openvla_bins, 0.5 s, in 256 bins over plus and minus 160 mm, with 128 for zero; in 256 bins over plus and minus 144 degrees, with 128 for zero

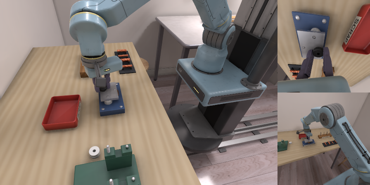R -127 -16 507, -4 76 64, -84 32 -43, 24. Base. Camera 384, 4 -76 -64

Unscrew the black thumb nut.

138 131 125 130 85 91 58 128 128 128
